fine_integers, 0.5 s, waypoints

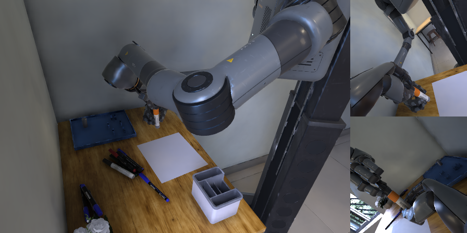R 437 6 91, -27 96 -10, 96 26 -5, 12, tips 17 31 123, 25 60 125, 6 60 124, -14 43 56. L 441 28 171, -5 -24 -97, 54 81 -23, 0, tips 17 -39 124, 25 -66 125, 6 -44 68, -13 -41 60. Base. Camera 306 766 625, 6 -83 -56, -99 -11 5
43662,589,9123,-10961,-13717,-9306,1227,1668,3114,12300,2465,5987,12502,560,5993,12408,-1358,4302,5629,44137,2757,17061,8756,29733,-3833,32,1674,-3853,12351,2528,-6647,12481,560,-4424,6805,-1328,-4053,5972,0,0,0

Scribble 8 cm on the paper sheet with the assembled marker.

43635,577,9119,-10945,-13735,-9302,0,1809,4724,11800,2459,4938,12154,560,5478,12237,-1347,4305,5621,44189,2803,17030,7020,30350,-3877,0,1764,-4743,12070,2452,-5711,12227,560,-4432,6444,-1325,-4150,5774,15,5,2
